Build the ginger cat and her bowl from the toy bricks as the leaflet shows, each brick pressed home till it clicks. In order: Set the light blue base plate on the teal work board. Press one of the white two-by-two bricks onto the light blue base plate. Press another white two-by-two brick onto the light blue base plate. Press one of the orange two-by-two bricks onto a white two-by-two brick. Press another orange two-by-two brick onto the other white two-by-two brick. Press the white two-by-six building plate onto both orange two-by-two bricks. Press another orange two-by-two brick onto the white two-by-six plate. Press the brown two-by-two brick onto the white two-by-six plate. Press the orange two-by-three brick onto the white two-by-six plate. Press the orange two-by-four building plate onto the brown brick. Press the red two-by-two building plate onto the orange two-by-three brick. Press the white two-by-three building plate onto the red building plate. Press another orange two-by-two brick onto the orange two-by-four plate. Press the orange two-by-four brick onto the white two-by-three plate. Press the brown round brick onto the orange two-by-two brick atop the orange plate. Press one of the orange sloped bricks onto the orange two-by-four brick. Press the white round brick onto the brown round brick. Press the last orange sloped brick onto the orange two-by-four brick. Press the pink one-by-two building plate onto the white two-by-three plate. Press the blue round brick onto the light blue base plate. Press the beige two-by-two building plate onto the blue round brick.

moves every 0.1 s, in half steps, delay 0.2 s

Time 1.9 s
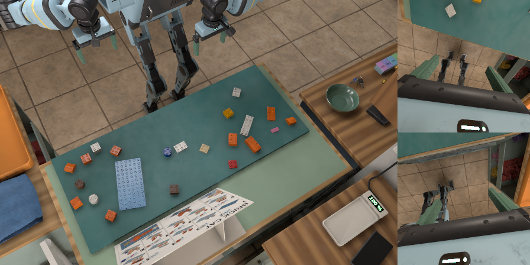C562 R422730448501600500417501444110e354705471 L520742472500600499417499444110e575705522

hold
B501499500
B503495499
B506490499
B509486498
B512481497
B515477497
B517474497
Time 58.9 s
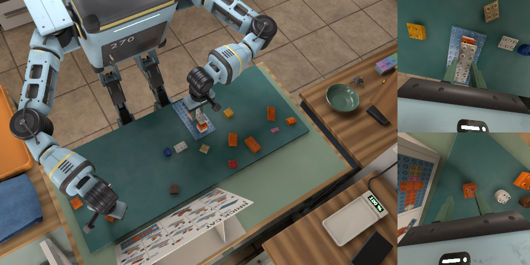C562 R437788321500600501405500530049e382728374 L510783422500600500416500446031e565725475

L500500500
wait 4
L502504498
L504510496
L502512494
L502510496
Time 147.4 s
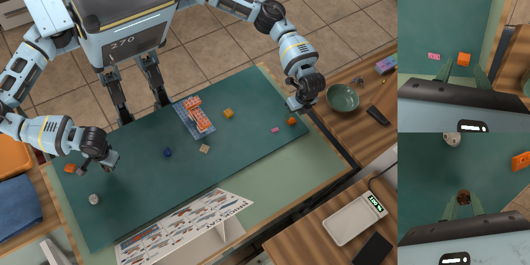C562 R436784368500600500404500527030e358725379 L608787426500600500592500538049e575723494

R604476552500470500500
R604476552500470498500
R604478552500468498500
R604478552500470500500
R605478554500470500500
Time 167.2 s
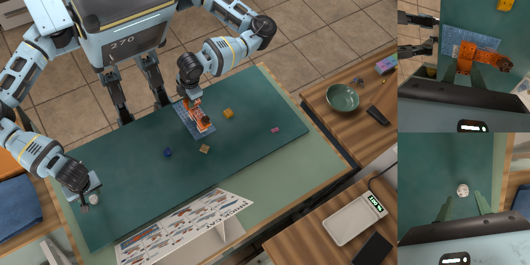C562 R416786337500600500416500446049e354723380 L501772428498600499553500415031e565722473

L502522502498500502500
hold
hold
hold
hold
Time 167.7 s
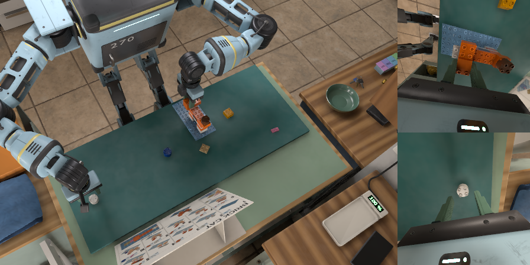C562 R416786337500600500416500446049e354723380 L501772428497600497553499415031e565723475

hold
L500512502
L500502502500500500511
hold
L500502500
hold
L500498500
hold
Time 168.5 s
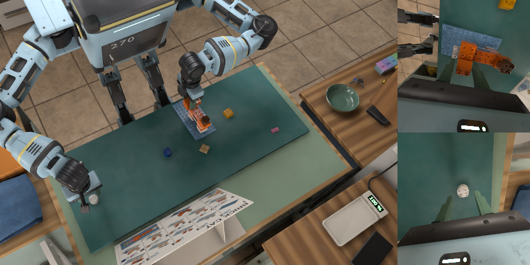C562 R416786336500600500416500446049e354723380 L501772429497600497553499415042e566723475

hold
hold
R500510500 L500488500
R502520500 L504474500502502500507
R502530500 L524458496502514500500
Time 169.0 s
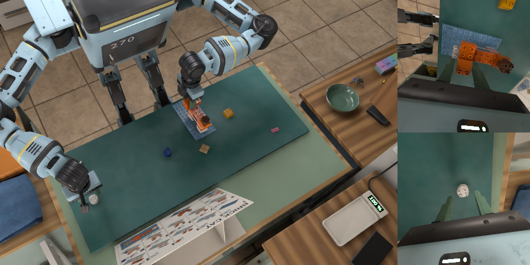C562 R416787336500600500416500446049e354723380 L501771429497600497553499415042e566722475

R502536502 L551454490500528500500
R502532502 L579478488500544500500
R502524500500498500470e506502498 L603506486502556500500
L613522485502562500500
R502502500 L611524483500564498500
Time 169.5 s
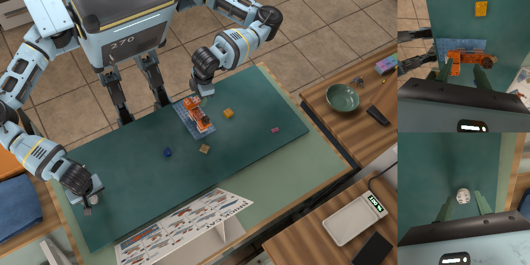C562 R416795336500600501416500446048e355725380 L518764426496600499523500403049e571718483

L611524483500564498500
L611524483500564498500e513494533
L613524483500564498500
L613522483498562498500
L611524483498562498500
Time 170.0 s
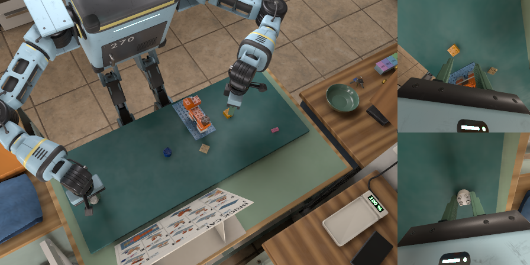C562 R416795336500600500416500446030e356725380 L549771422498600501464500407049e576717494

L611524483498564498500
L611524483500564498500
L607526484500562498500
L589536485498552498500
L567546489498540498500
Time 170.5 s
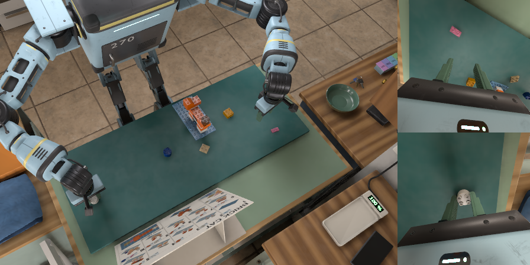C562 R416795336500600500416500446030e356725380 L580777418499600501418500443049e575718494

L537542491498524498500
L512532495
L498518498
hold
hold
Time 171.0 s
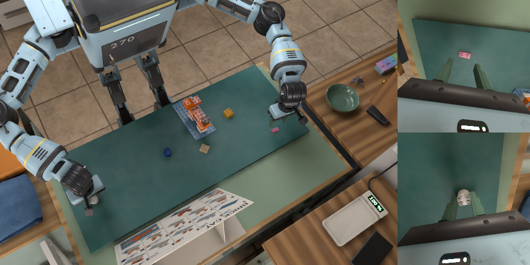C562 R416795336500600501416500446030e356725380 L590787416500600500408500460049e574722491

L500500500
R500498500
R500488500
R506476504
R534470523
R562472543
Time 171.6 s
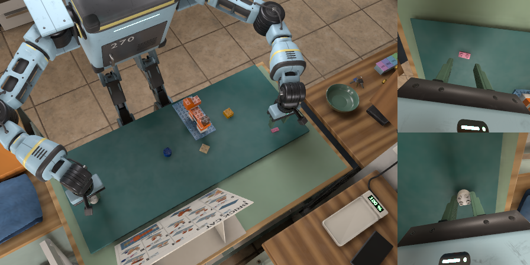C562 R417793337500600501416500446030e355724380 L590787416500600500408500460049e574722491

R581474558500502500500
R589472563
R591470565
R594472567
R594474567
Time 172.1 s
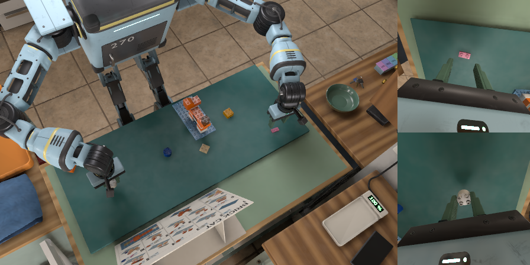C562 R441784354500600500416500446030e366724376 L590787416500600500408500460049e574722491

R592472567
R591472565500502500500e581492488
R591472565
R591472565
R593472565
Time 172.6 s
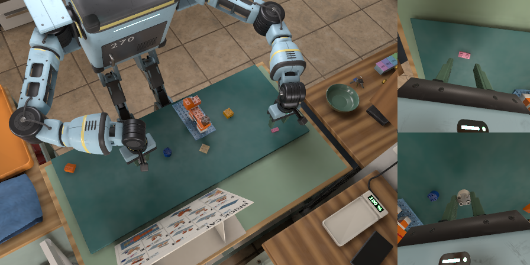C562 R467776372500600500415500447030e388724373 L590787416500600500408500460049e574722491

R593472565
R592472567
R592474567
R591472565500502500500
R593472565
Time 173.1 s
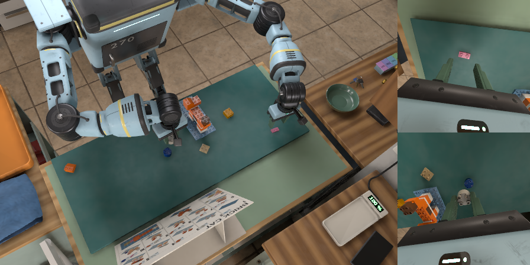C562 R490769389500600500415500447030e415722377 L590787416500600500408500460049e574722491

R593474565
R585476560500500498500
R570484551
R543502531
R517518513
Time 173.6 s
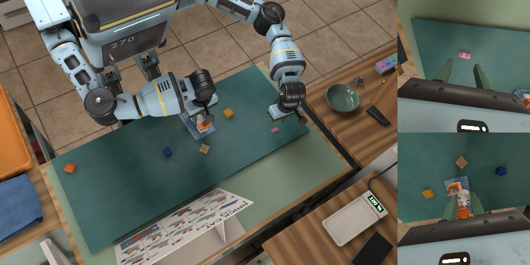C562 R514763406500600500414500448030e440717389 L590787416500600500408500460049e574722491

R504516502
hold
hold
hold
hold
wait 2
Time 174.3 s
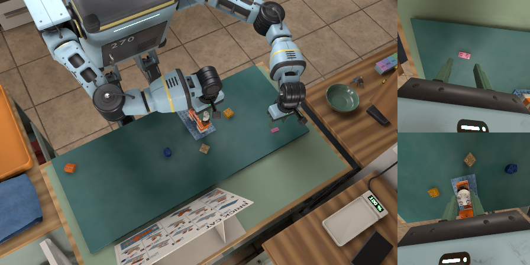C562 R516765407500600500415500448030e442718391 L590787416500600500408500460049e574722491

R502504500
R504508500498502500500
R504510498
R504510498
R502508496
R502508496
R500512498
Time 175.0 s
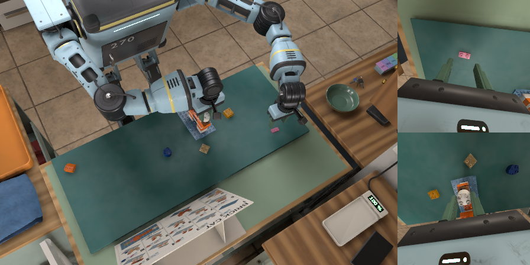C562 R517767407500600499414500449030e442719392 L590787416500600500408500460049e574722491

R500518500
R500522500
R500522500
hold
hold
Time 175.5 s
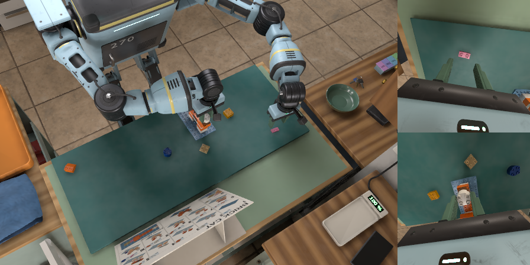C562 R517768407501600499414500449030e442719392 L590787416500600500408500460049e574722491

hold
hold
R500512500
R500502500502500500512
R500500500
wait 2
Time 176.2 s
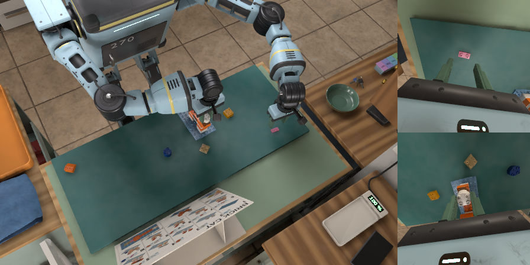C562 R517769407501600500414500449042e442719392 L590787416500600500408500460049e574722491

hold
hold
R500486500
R494470498500504500507
R473456490498522500500
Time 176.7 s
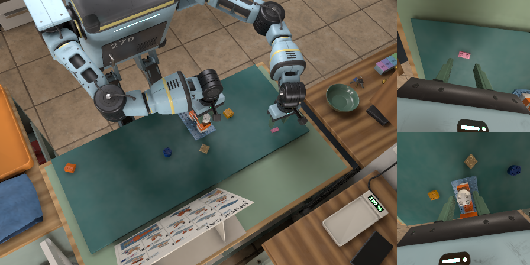C562 R517768407501600500414500449042e442719392 L590787416500600500408500460049e574722491

R448454482500544502500
R428476476500562502500
R414506473500574502500
R410518473502578500500
R410518473502578500500
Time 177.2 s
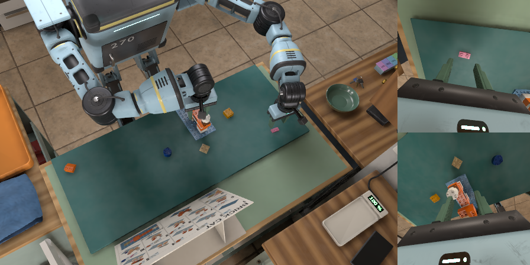C562 R505760403500600499401500484049e429717382 L590787416500600500408500460049e574722491

R407518471502580502500
R407520471502580502500
R410520473500580502500
R409518471500580502500
R411518471502578502500
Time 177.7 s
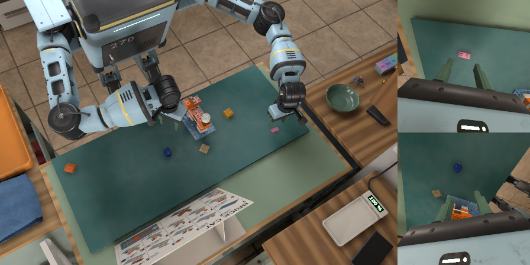C562 R477765394501600499423501563049e404723374 L590787416500600500408500460049e574722491

R410518473502580502500
R410518473500580502500
R410518473500578502500
R412518473502578502500
R412518473502578502500
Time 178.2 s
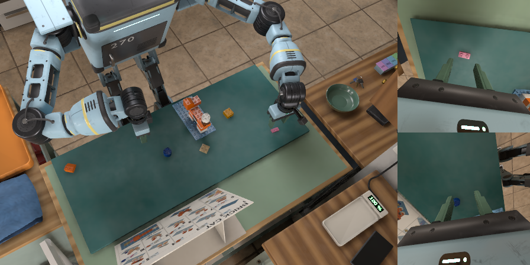C562 R451770386500600500488500599049e377727374 L590787416500600500408500460049e574722491

R409518471500580502500
R409518471500580502500
R412518473500578502500
R412518473500578500500
R412518473500578500500
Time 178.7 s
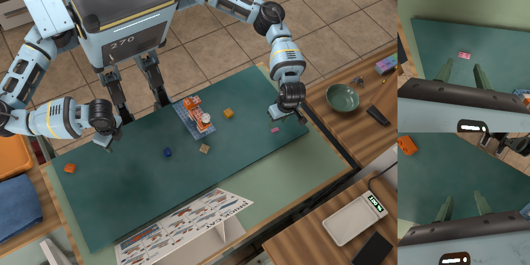C562 R426775378500600501560500580049e350726383 L590787416500600500408500460049e574722491

R412518473500578502500
R409518471500580502500
R411518471500578502500
R416518475500574502500
R426518478500564500500
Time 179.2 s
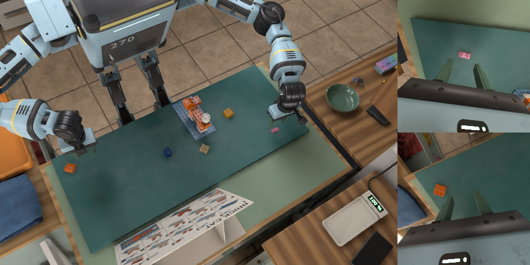C562 R404780371500600500597500523049e330718397 L590787416500600500408500460049e574722491

R453524484500542500500
R479528494500518500500
R496520498
R500506500500500500500
hold
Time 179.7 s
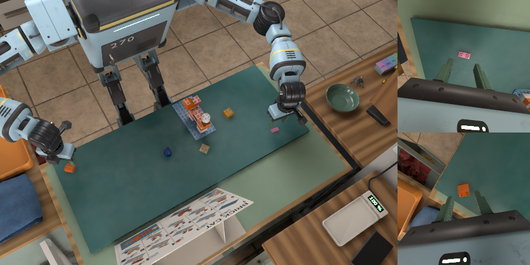C562 R390786367500600500598500482049e324714402 L590787416500600500408500460049e574722491

hold
hold
R502506500
R502514500
R500522500
R500528502
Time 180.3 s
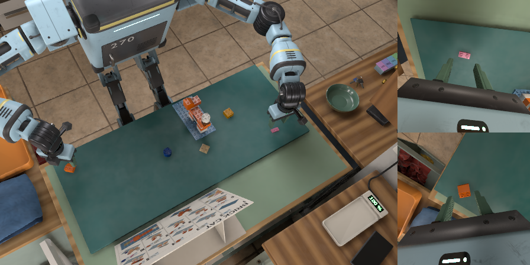C562 R390787367500600500599500483049e324715402 L590787416500600500408500460049e574722491

R502532502500502500500
R502532500
R502526500
R500516500
R500508500
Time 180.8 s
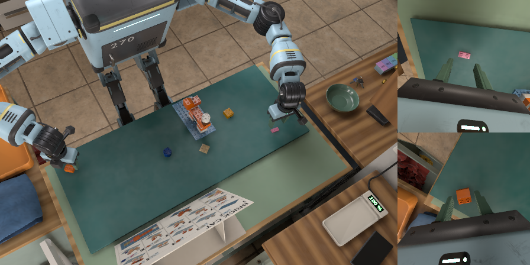C562 R390795367500600500598500482049e326717401 L590787416500600500408500460049e574722491

hold
hold
R500500500500500500470
hold
hold
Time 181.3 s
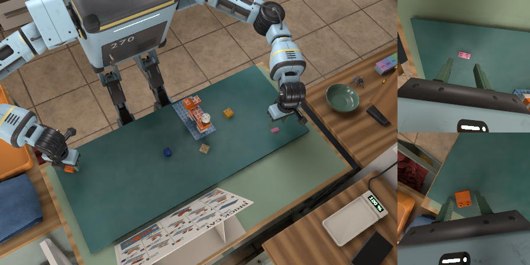C562 R390797367500600500598500482048e326718401 L590787416500600500408500460049e574722491

hold
hold
hold
R502486502500498500500
R511470507500494500500
R540466523500478500500
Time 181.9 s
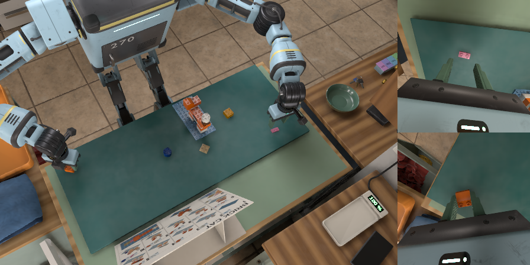C562 R391795367500600500598500483030e326717401 L590787416500600500408500460049e574722491

R575468538500458500500e532518467
R596468549500448500500e550528452
R603466554500444500500
R605466556500442500500
R605464554500440498500 L500498500500500500500
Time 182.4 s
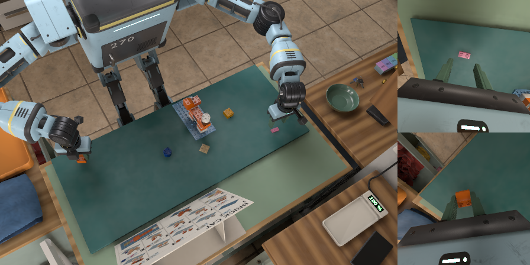C562 R408787377500600500599500515030e336723392 L590787416500600500408500460049e574723491

R605468556500440498500 L500500500
R607468556500442500500e616522449
R607466556500442500500
R607466556500442498500
R605468556502442498500
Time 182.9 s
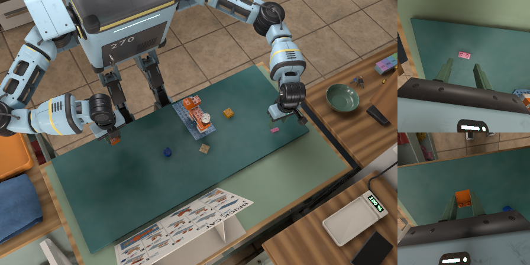C562 R438778392500600500575500567030e367731378 L590786416500600500408500460049e574722491

R605466556500442500500e635478481
R607466556500442500500e634458490
R607466556500440498500e629464504
R607468556500442498500e624472516
R607468558500442498500e620452525
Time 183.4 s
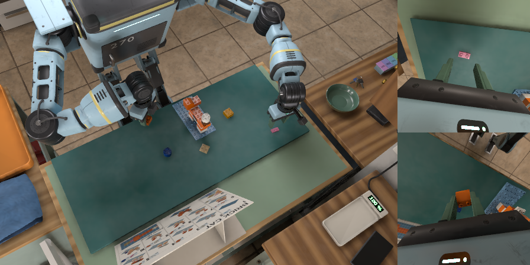C562 R471767409500600500521500598030e404725375 L590787416500600500408500460049e574722491

R605466556502442498500e613448533
R605468554502442498500
R600476552500446498500
R592486549500450498500
R567514535500464498500
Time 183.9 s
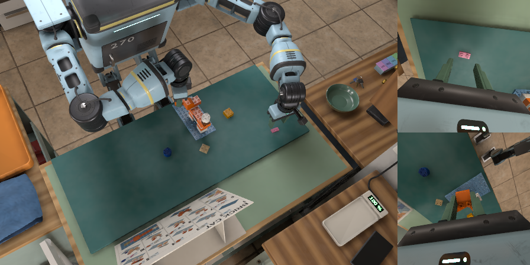C562 R500759425499600500467499594030e435715386 L590787416500600500408500460049e574722491

R538538519500480496500
R517544507502490498500
R506536502
R500520500
hold
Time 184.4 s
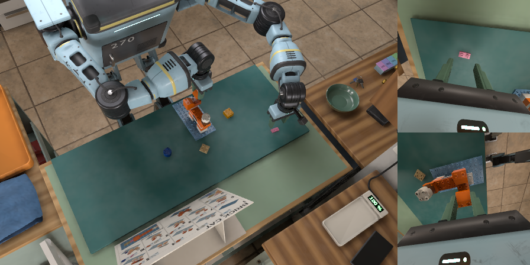C562 R510767430500600501449499586030e444718393 L590787416500600500408500460049e574722491

R500500500
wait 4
R498502500
R496504498
R496506498500502498500
R494508498
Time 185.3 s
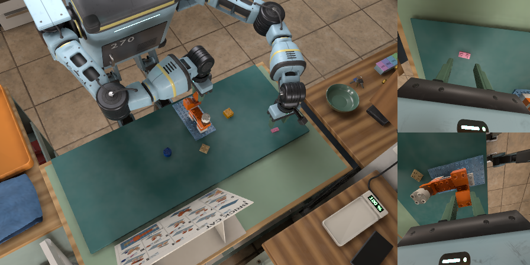C562 R510768430500600501449499586030e443719392 L590787416500600500408500460049e574722491

R494508496
R496508496
R496508498
R496508500
R498510500
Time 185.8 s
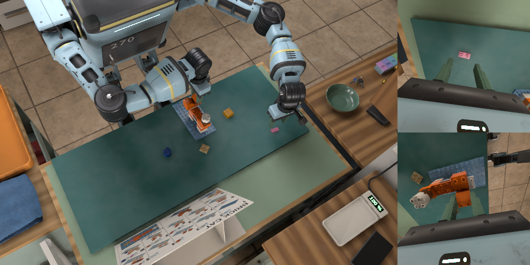C562 R509770430501600501450500586030e442720391 L590787416500600500408500460049e574722491

R500516500
R500522500
R500526500
R498526500
hold
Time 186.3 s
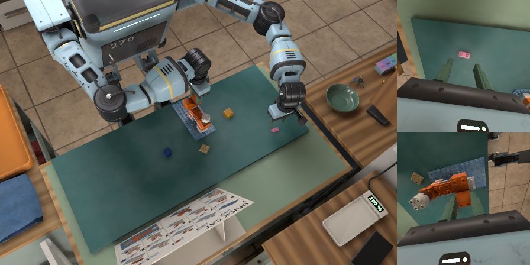C562 R508770430501600500450501586030e442720392 L590786416500600500408500460049e574722491

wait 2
R498514498
R498502498
hold
R496502500
hold
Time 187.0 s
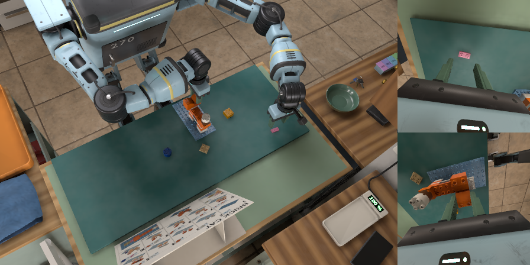C562 R508770430501600501449500586030e442720391 L590787416500600500408500460049e574722491

R498502500
R498502498
R498504498
R498506498
R498508498
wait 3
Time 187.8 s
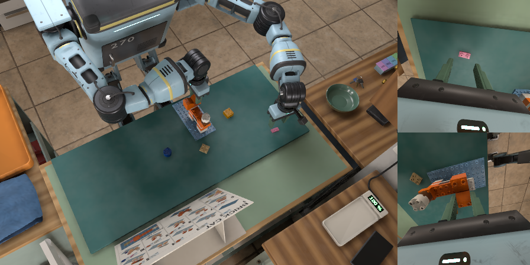C562 R508771430501600501449500586030e441720391 L590787416500600500408500460049e574722491

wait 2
R498512498
R498518500
R498520500
R498518500
R498520498
hold
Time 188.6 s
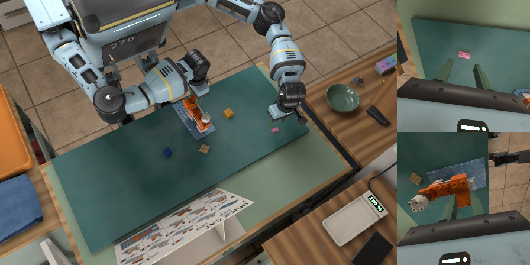C562 R508772430502600500449501586030e441721391 L590787416500600500408500460049e574722491

hold
R498520500502500500500
R498522500
hold
R498520500
R498512498
R498502498500500502511
hold
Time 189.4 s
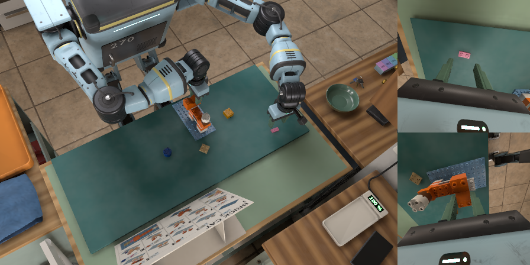C562 R508772430502600500449501586030e441721391 L590787416500600500408500460049e574722491

R500500500
hold
hold
hold
R500486500 L500510500
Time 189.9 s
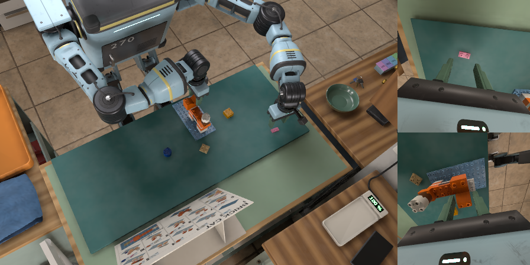C562 R508772430502600500449501586041e441721391 L590786416500600500408500460049e574722491

R498470496500500500508 L500518500
R489450485500494500500 L500526500
R474440470500484500500 L500532500
R454462445500470500500 L498534500
R434496423500458500500 L498532498
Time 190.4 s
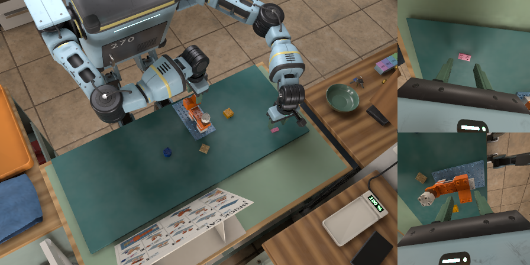C562 R505761426502600500444501583049e438715388 L590792416500600500408500460049e573724490

R427520415500454500500 L498526498
R427532415500454502500 L500520498500500500470
R427536417500454502500 L502510500
R427536417498454500500
R427536415498454500500
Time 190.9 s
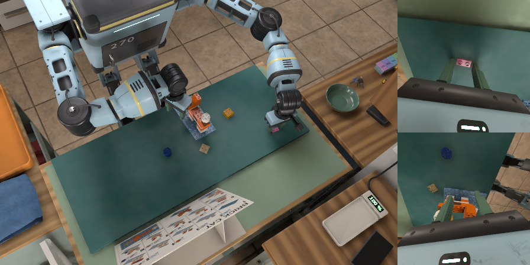C562 R486766404501600501415500553049e414718376 L590798416500600500408500460031e572727489

R429534415500454500500 L498500500
R429534415500454500500
R429534419498454500500
R434532425498458500500
R443528434498464500500
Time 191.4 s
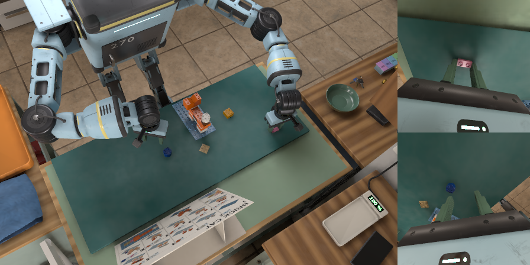C562 R463776378501600501400501507049e389721372 L590798416500600500408500460031e572727489

R460520451500474500500
R476512470500482502500
hold
R498502496
hold
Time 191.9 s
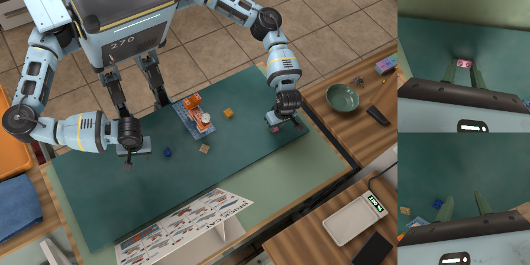C562 R455780369500600501401500489049e379721373 L590798416500600500408500460031e572727489

R500500500
L500498500
L500488500
L498470500
L488444503
L474426506
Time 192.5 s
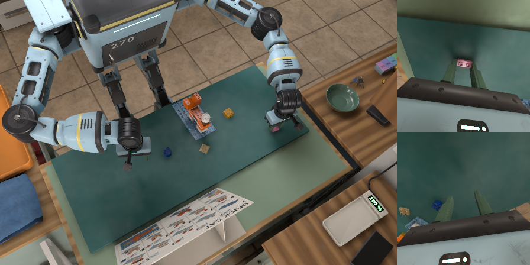C562 R455780369500600500401500489049e379721373 L589793416500600500408500460031e573726489

L447424514500498500500e516462527
L420436522502496500500
L402450528502496502500
L394462528500494502500
L390468529500494502500
